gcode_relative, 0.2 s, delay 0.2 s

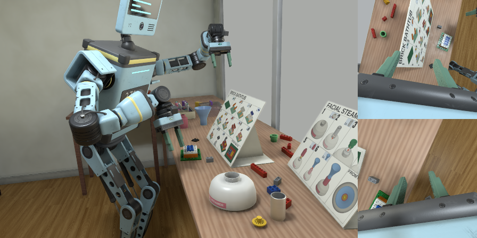R 446 -279 122, 35 -15 -93, -40 -91 -1, 47. L 522 207 403, 26 -43 -86, -86 -52 0, 71. Base. Camera 867 -1201 478, -39 89 -24, 92 38 -7

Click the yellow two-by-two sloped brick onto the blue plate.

M100 (base) 5.0 -21.5 2.3
